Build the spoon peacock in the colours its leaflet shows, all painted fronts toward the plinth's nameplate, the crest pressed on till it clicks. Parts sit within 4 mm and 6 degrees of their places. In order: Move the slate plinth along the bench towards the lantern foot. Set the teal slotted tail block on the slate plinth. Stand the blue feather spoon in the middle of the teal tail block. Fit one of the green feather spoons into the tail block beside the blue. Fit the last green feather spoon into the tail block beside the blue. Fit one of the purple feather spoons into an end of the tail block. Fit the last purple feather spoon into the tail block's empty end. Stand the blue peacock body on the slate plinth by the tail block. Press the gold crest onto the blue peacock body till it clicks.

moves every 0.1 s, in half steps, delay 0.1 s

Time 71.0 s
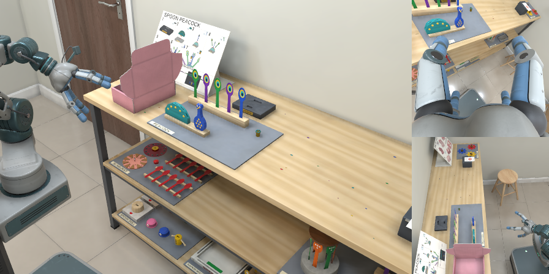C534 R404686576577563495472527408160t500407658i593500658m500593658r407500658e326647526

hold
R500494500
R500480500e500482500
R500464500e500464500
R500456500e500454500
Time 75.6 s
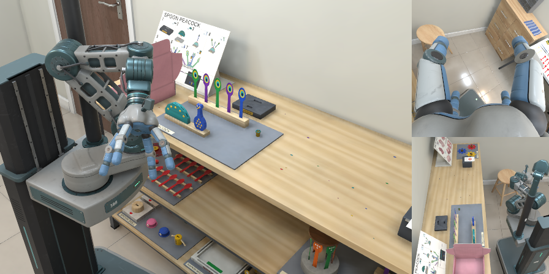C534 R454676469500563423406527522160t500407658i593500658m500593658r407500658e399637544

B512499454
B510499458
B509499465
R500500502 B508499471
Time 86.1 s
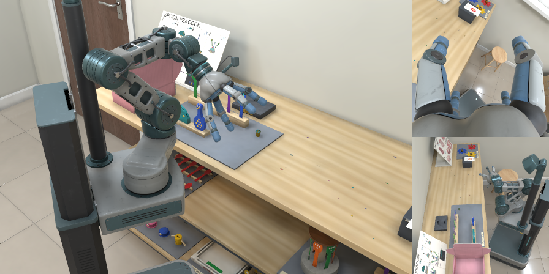C534 R521676530563563455427527437160t500407658i593500658m500593658r407500658e429637529

B503500566
B503500561
B503500552
B502500538
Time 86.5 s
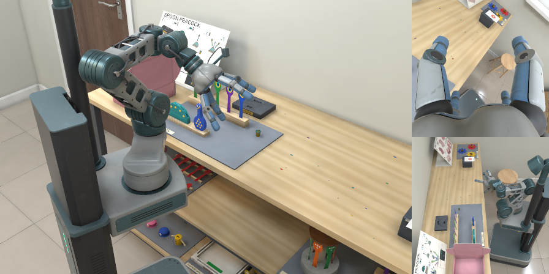C534 R518676547570563468441527424160t500407658i593500658m500593658r407500658e427637527

B501500520
R501500499
hold
hold
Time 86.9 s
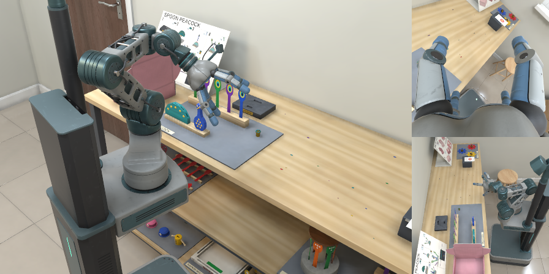C534 R516676553573563473447527419160t500407658i593500658m500593658r407500658e427637527

hold
hold
R509494520496488502500t500501500i499500500m500499500r501500500e496494510
R518488542489476503500e492488520
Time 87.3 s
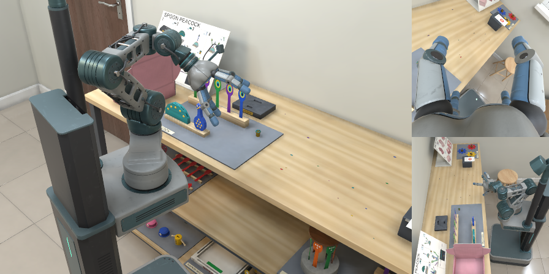C534 R516676553573563473447527420160t500407658i593500658m500593658r407500658e427637527

R524484556486470506500e489484529
R526484560486466506500e498486526
R529484560486464506500e509490517
R529484560485464505500
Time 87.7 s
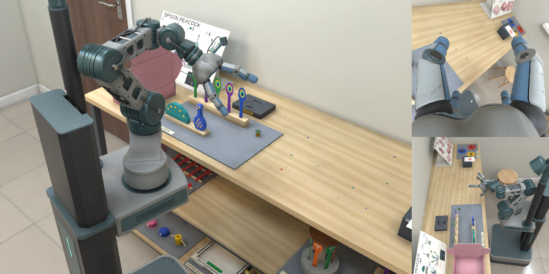C534 R520673563575564482463517408160t500408658i592500658m500592658r408500658e426633532

R526486560485464505500
R523488560487464505500
R523492557487464505500
R524496556485464505500
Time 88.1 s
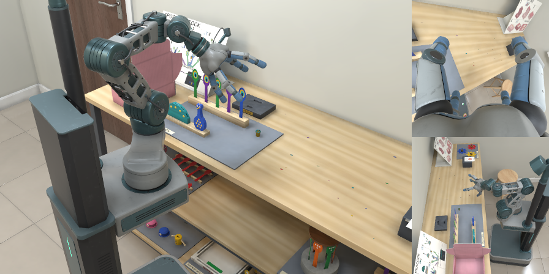C534 R526670577575566494488505401160t500408658i592500658m500592658r408500658e430631535

R523500555485466505500
R521504553486466506500
R518508550486464506500
R517512549486464506500
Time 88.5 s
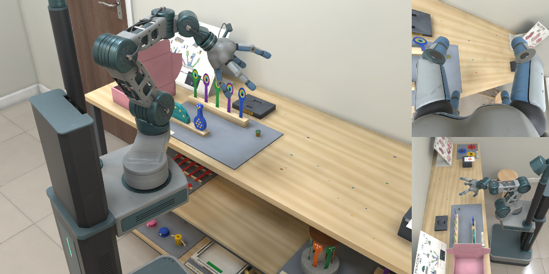C534 R531670589572569505513493401160t500408658i592500658m500592658r408500658e436629539

R518516548487464505500
R518518548487464505500
R517520546486466506500
R514520546486466506500
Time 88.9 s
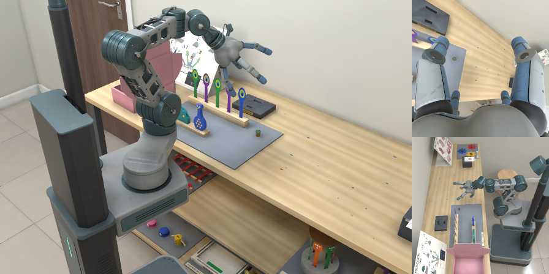C534 R535674599567573515539484409160t500408658i592500658m500592658r408500658e442628541

R514522546486464506500
R515522548486464506500
R515520548486466506500
R515520548486466506500
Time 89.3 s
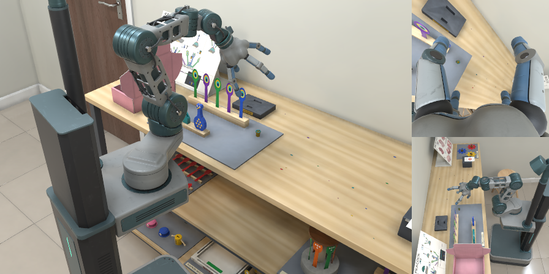C534 R538678610558578523561476424160t500408658i592500658m500592658r408500658e450625545

R517520546486464506500
R517520546486464506500
R515522548486464506500
R515522548486466506500
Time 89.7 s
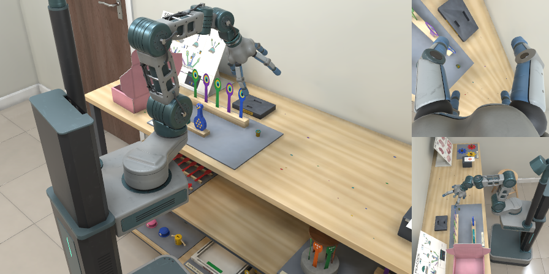C534 R541683620548584527579472446160t500408658i592500658m500592658r408500658e459622551

R517520549487466505500
R517520549487464505500
R515520548486464506500
R515522548486466506500
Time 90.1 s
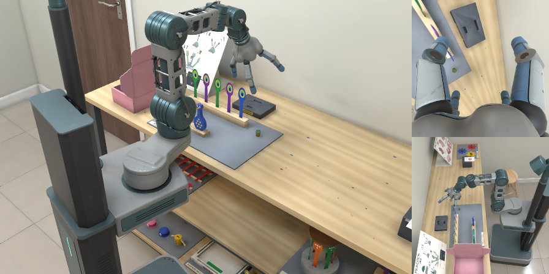C534 R544688630537588528591471471160t500408658i592500658m500592658r408500658e471621560

R515524548486466506500
R515524548486466506500
R514528546486464506500
R511532546486464506500
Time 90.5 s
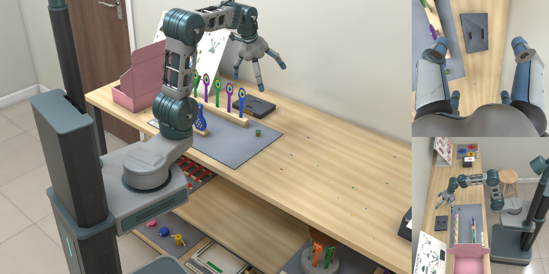C534 R547693640526593526597474498160t500408658i592500658m500592658r408500658e482622570

R511536544486466503500
R510540542486466503500
R507546542486466506500
R507550539486466506500
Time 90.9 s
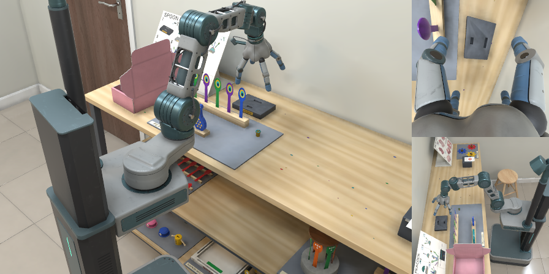C534 R549700650516597520594479526160t500408658i592500658m500592658r408500658e493628581

R507552537486466506500
R504554537486466506500
R504558537486466506500
R502560535487466505500
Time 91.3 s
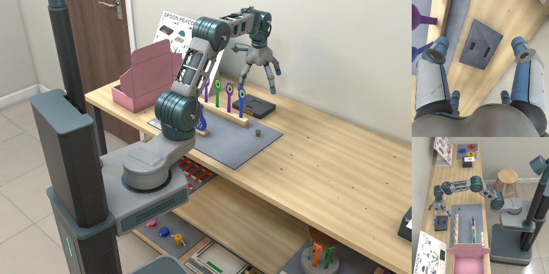C534 R550711658507599512585488551160t500408658i592500658m500592658r408500658e502638593

R501558534487468505500
R501552531487472505500
R502540524490478502500
R502528518494484500500
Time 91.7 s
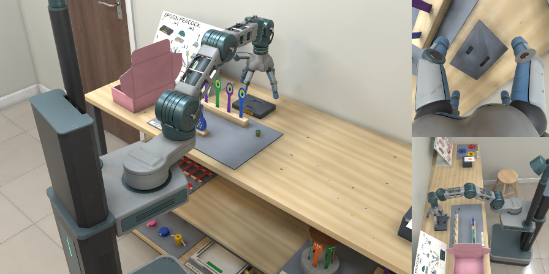C534 R550723664501600503571498570160t500408658i592500658m500592658r408500658e508653604

R500512508497492500500
hold
R500500500
hold
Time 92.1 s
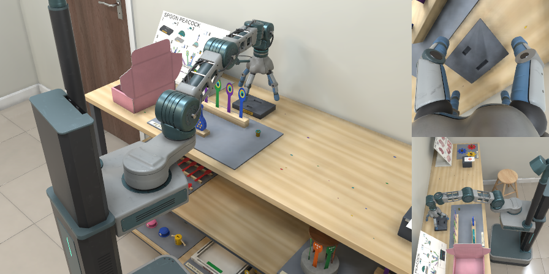C534 R550727667500600500565500576160t500408658i592500658m500592658r408500658e509660608

R500504500
R499524499
R497544500
R497552500
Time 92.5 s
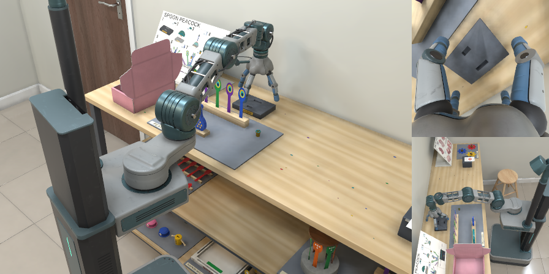C534 R550729667500600500565500576160t500408658i592500658m500592658r408500658e509660607

R497550500
R500542500
R500532500
R500518500
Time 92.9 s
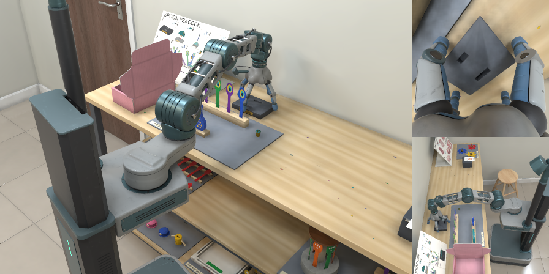C534 R549740667500600500565500576160t500408658i592500658m500592658r408500658e509662608

R500506500
hold
hold
Rt500512500i489500500m500489500r511500500
Rm500488500
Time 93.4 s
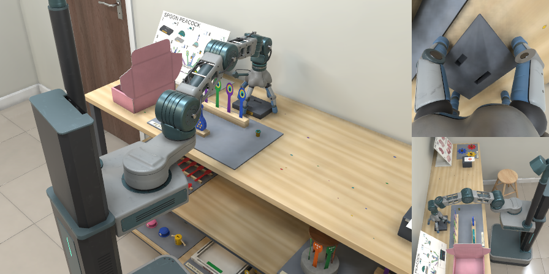C534 R549742667500600500565500576160t500408658i592500658m500592658r408500658e509662608

Rt500511499i489500499m500489499r511500499
Rt500496500i498500500m500490500r499500500
Ri503500500m500489499r497500500
Rm500488500
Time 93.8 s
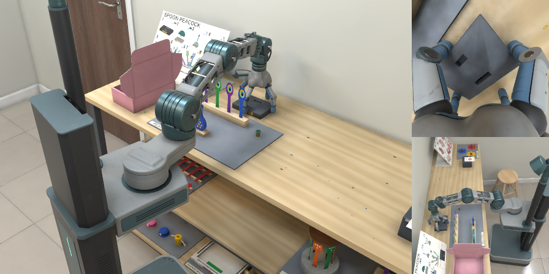C534 R549742667500600500565500576144t500416657i583500657m500579658r416500657e509662608

Rm500489500
Rm500488500
Rm500488500
Rm500488500
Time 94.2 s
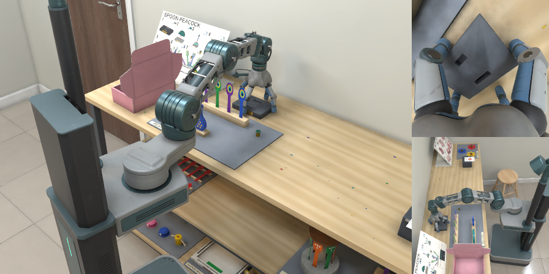C534 R549742667500600500565500576134t500412658i587500657m500565658r413500657e509662608

Rt500506502i490500503m500493500r510500503
Rt500522504i467500504m500475496r534500504
Rt500509500i490500500m500496500r510500500
Rt500507502i485500503m500487498r515500503
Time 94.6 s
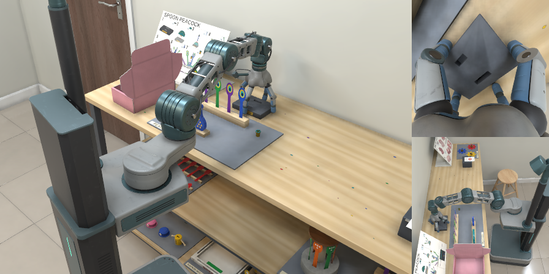C534 R549742667500600500565500576116t500416659i582500659m500551657r417500658e509662608

Rt500521503i462500502m500476492r539500502
Rt500537503i440500497m500458480r560500497
Rm500462482
Rm500463483r560500496
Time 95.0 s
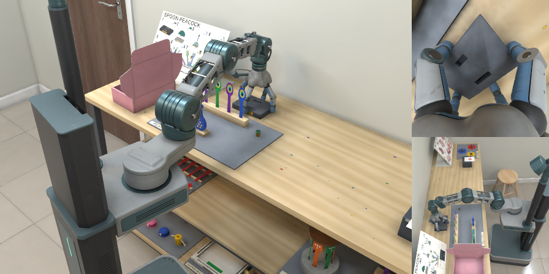C534 R549742666500600500565500576104t500418659i581500658m500541656r418500658e509662608

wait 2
R501468501
R504438496500502500500
R513420466
R526420431500504500500
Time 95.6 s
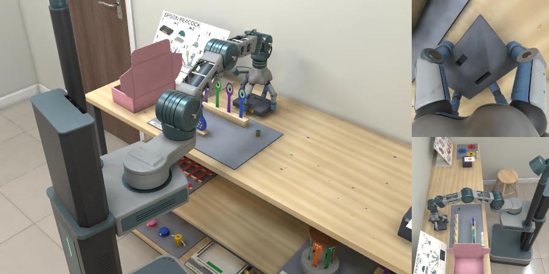C534 R550737667500600500566500575104t500418659i581500658m500541656r418500658e509660608

R537440408499506501500
R541460398499508501500
R540476394499508501500
R541482393499508501500
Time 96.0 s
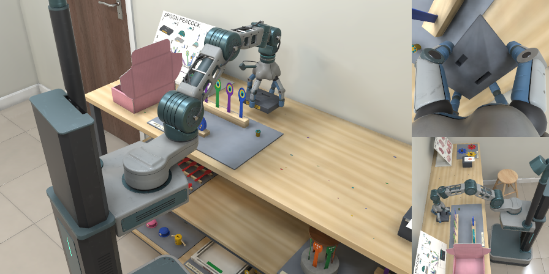C534 R557726650500600500569499573104t500418659i581500658m500541656r418500658e511646595

R541488393499506501500
R541492396499506501500
R541494396497508503500
R541494393497508503500
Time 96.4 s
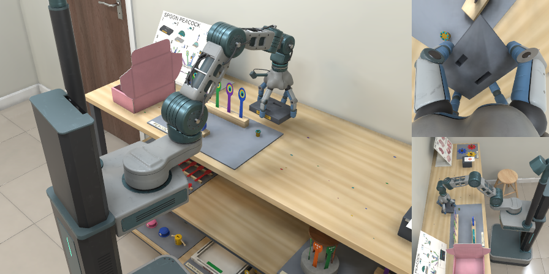C534 R565725627501600501572499569104t500418659i581500658m500541656r418500658e513637582

R541494393499506501500
R540494394499506501500
R541498396499508501500
R541506396499508501500
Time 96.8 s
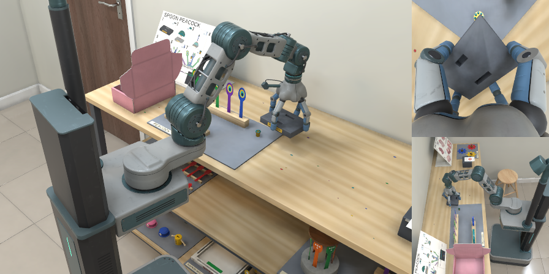C534 R574725605500600501575499566104t500418659i581500658m500541656r418500658e517633569

R541514396499508501500
R540520400499508501500
R533528413
R525534433497504500500
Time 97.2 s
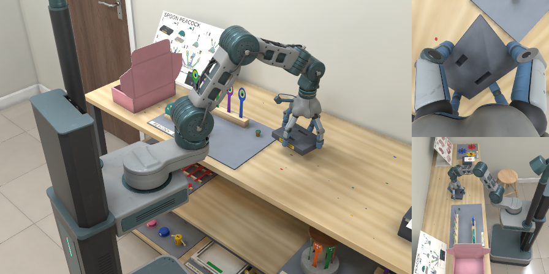C534 R583729583500600501579500561104t500418659i581500658m500541656r418500658e522633559

R513536463m500464484r559499497
R503536489499502501500
R499526501
R499514501
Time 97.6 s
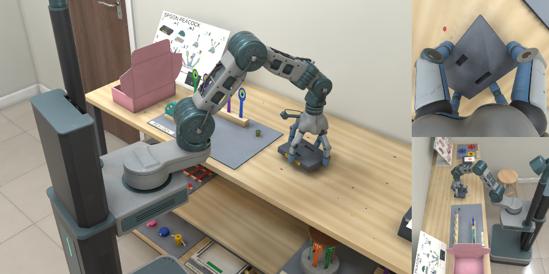C534 R587738574499600501580500560104t500418659i581500658m500541656r418500658e527636555

R497508500
R499508499
hold
R500498500
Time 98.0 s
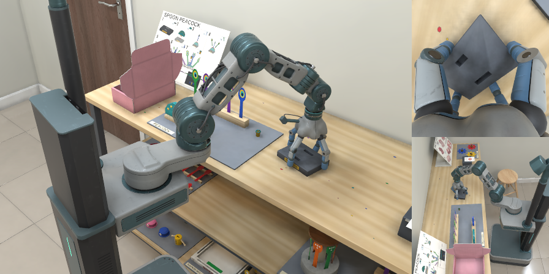C534 R586742574500600500580500560104t500418659i581500658m500541656r418500658e529637556

hold
hold
R500494500500500500500
hold
hold
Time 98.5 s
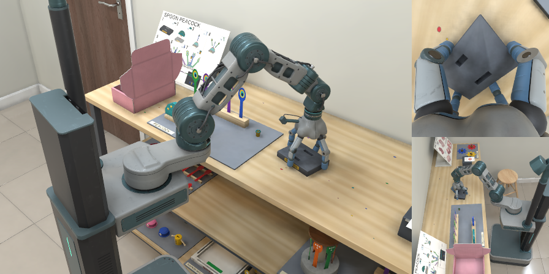C534 R586742574500600500580500560104t500418659i581500658m500541656r418500658e529637556

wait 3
Ri442499496r558499497
hold
R499500499t500524503i459499501m500474490r541499501
Rt500507501i488500502m500492498r512500502
Rt500499500i501500500m500501500r499500500
Rt500497500i503500500m500503500r497500500
Rt500495501i505500501m500506500r495500501
Rt500491500i510500500m500531501r491500500
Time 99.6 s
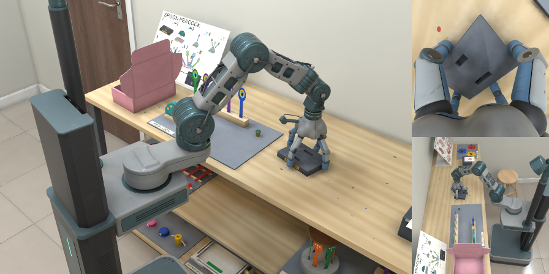C534 R586742574500600500580500560110t500415658i585500658m500544656r415500658e529637556

Rm500543500
Rt500496499i505500499m500538501
Rt500500499i500500499m500526499r500500499
Rr501500500
